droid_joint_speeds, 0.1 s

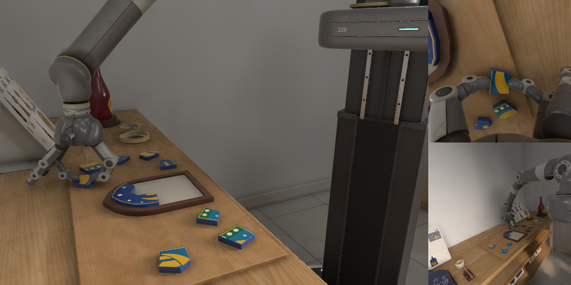R joints 51 80 6 56 -22 50 -8, 531 -515 22, 2 -2 -100, 66 -75 3, 34, tips 0 -30 158, 30 121 160, 0 27 160, -30 121 160. Torso joints 901. Camera 904 282 387, -70 -64 -31, -68 74 -1

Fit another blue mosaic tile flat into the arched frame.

[0.00, -0.20, 0.00, 0.18, 0.01, 0.03, 0.00, 0.88, 0.000, 0.000, 0.000, 0.000, 0.000, 0.000, 0.000, 0.000, 0.000, 0.000, 0.000, 0.000, 0.000]
